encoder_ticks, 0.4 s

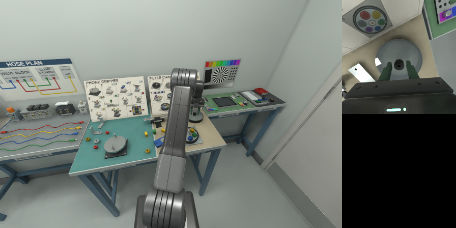R joints 16 60 50 0 71 -4, 686 -251 43, 0 0 -100, -22 -98 0, 39. Torso joints 446. Base. Camera -81 -8 648, 78 -6 -62, -8 -100 0
2232,2727,2613,2045,2852,2006,39,446,0,0,2048

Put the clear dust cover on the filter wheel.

2233,2728,2613,2045,2852,2005,0,446,0,0,2048
